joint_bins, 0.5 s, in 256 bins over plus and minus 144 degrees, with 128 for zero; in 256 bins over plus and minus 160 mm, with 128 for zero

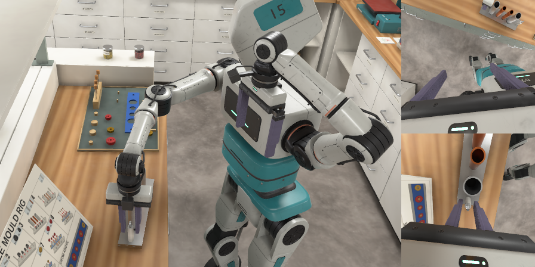R joints 89 -8 -96 46 -86 85 -5, 543 56 74, 0 0 -100, -86 50 0, 32. L joints 161 47 -104 104 -32 114 -115, 252 215 455, 0 0 -100, 0 -100 0, 128. Torso joints 398. Base. Camera 870 970 1169, -41 -69 -60, -88 47 7

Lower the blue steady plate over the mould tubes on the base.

135 137 132 141 131 134 132 63 128 128 128 128 128 128 128 255 128 128 128 128
